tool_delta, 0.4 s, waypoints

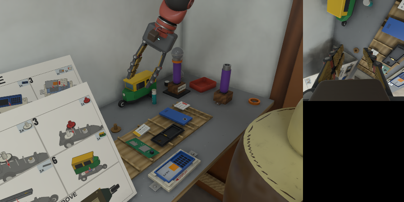R -47 322 732, -45 89 3, 84 43 -34, 55. Camera 492, -2 49 87, 100 3 0

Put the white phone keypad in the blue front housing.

R570572436463512537500
